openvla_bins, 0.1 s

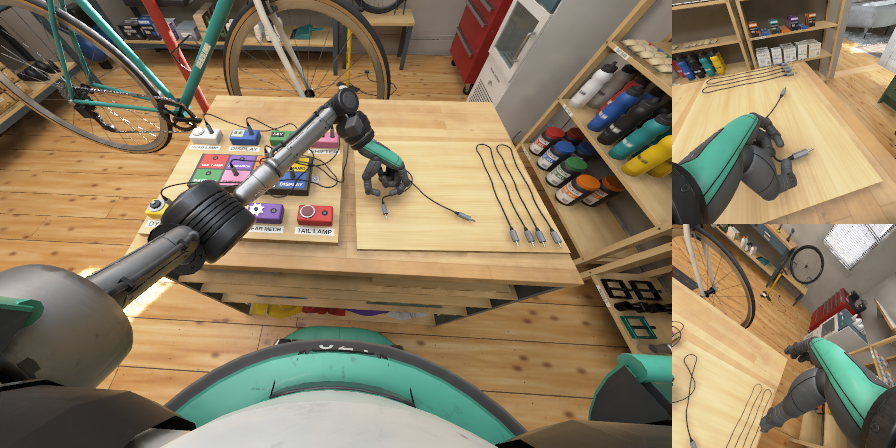R 327 -353 256, 1 51 86, 5 -86 51, 96, tips 15 -12 123, 21 106 124, 4 106 125, -13 107 122, -28 104 102. L 117 -66 544, 2 87 49, -100 3 -2, 10, tips 18 -29 107, 18 -65 108, 7 -43 74, -10 -40 66, -21 -39 59. Base. Head 3 53. Camera 468, -1 -51 -86

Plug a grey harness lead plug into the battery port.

128 128 128 128 128 128 255 128 128 128 128 128 128 128 128 128 128 128 128 128 128 128 129 134 128 128 127 126 25 128 128 128 128 128 128 128 128 128 128 128 128 128 128 128 128 128 128 128 128
